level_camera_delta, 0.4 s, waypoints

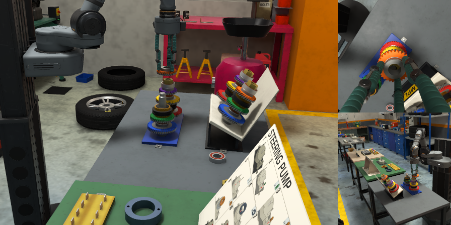R -1 388 1456, 0 100 0, 27 0 96, 48. Base. Camera 583, 1 38 93, 100 -2 0

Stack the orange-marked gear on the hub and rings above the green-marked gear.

R489497343499500500490 B500500500
